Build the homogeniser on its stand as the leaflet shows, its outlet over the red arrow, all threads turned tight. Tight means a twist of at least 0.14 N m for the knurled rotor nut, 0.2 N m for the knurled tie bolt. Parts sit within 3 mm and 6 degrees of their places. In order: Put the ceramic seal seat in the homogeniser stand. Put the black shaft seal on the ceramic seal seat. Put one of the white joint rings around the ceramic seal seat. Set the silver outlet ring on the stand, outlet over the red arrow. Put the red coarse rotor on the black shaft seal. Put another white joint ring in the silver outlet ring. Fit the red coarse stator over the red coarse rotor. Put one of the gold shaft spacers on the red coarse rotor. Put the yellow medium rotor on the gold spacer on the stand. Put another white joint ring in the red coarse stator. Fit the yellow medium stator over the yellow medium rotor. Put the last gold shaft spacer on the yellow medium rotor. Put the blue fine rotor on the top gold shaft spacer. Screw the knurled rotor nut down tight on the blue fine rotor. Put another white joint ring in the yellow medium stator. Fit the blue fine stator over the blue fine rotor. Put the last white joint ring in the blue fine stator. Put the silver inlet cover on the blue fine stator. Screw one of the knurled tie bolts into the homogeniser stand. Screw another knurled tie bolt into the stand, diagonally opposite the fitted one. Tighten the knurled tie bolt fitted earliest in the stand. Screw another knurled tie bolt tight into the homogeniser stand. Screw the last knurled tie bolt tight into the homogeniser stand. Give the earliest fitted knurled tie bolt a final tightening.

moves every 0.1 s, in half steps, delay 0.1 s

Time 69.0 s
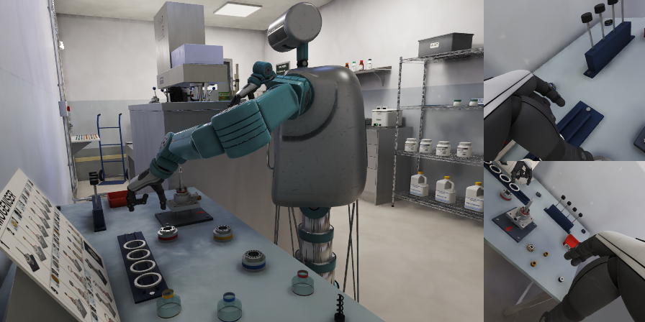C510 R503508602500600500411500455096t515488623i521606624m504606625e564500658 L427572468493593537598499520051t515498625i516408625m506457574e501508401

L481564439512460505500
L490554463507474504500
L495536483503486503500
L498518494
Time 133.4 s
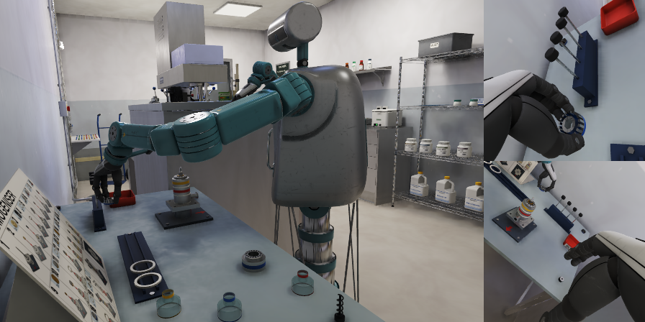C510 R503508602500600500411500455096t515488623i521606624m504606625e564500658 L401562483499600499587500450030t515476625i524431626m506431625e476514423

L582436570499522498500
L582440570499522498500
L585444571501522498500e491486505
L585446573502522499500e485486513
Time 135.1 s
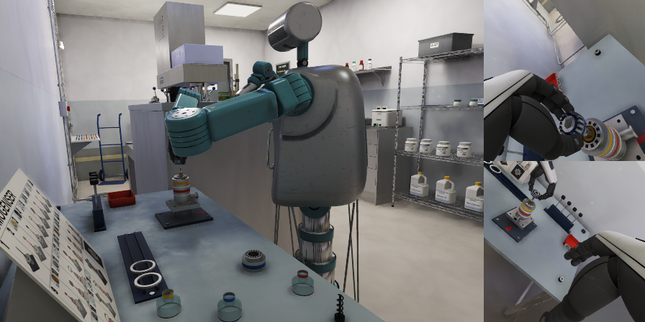C510 R503508602500600500411500455096t515488623i521606624m504606625e565500658 L446544520499600500561501421030t515476624i524431626m507430625e471513429

L500534500500502500500
L500530500
L499524498500500500500
L500514500t502487498
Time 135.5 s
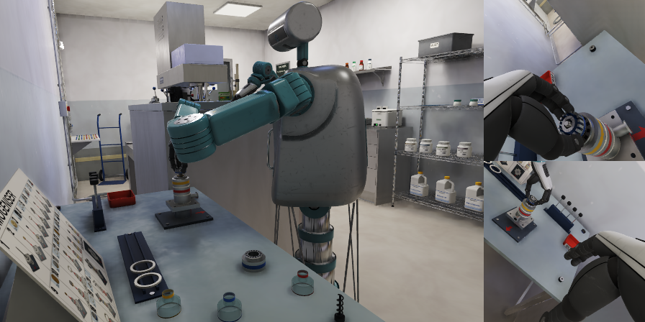C510 R503508602500600500411500455096t515488623i521606624m504606625e565500658 L446551520500600500560501420030t515476624i524431626m507430625e472516429

L500504500
hold
hold
hold
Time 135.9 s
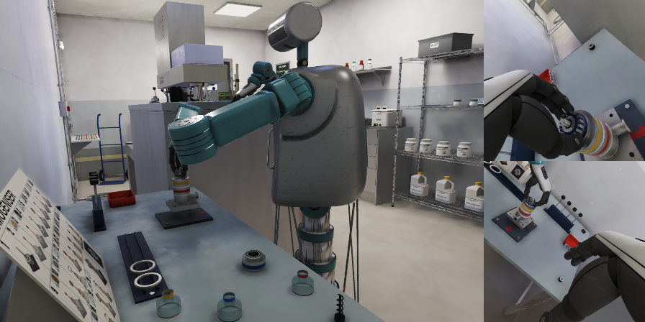C510 R503508602500600500411500455096t515488623i523605624m505606625e565500658 L446552520500600501561501420030t515476624i524431626m507430625e472516429

hold
Ri501500500m501500500
Ri502500500m502500500
Ri502500500
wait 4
R477518500500502500500t500502501i501494501m500497500 Lt501490498i499505499m500505499
R453540503500504500500t500508501i501489501m500492500 L500502500t500497500i500502500m500502500
R426562504500508500500t500512501i500486501m500488500 L500502500502500499500t500501500i500499500m500499500
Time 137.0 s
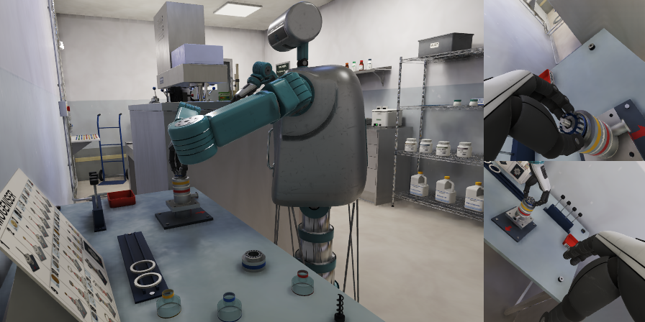C510 R500511602500600500410500456096t515489623i524602625m506605625e562503657 L446552520500600501561501420031t515476624i524431626m507430625e472516429

R410576505500510500500t500513501i500488500m500488500 L500496500t500501500
R401586503501510502500i500489500m500488500 L500474500t500502500i500498500m500498500
R399588504501510502500i500489500m500488500 L499448498t500502500i500498500m500498500
R402588505501510502500t500503498i500488500m500488500 L496438493t500505500i500494500m500495500
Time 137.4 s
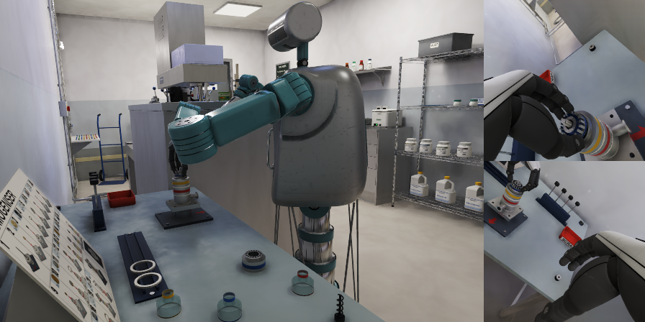C510 R481527603501600500408501462069t515504626i524586626m506589625e551513653 L446549520500600501561501420035t515479625i524429626m507428625e472514429

R400590506501510502500t500507499i500495500m500488500 L488448480499502498500t500508500i500491500m500492500
R400592506501510502500t500510500i500496500m500495500 L472470452499504498500
R402592505501510502500t500511500m500496500 L455490423500506500500
R403592503501510502500t500502500i500496500 L445508401500508500500
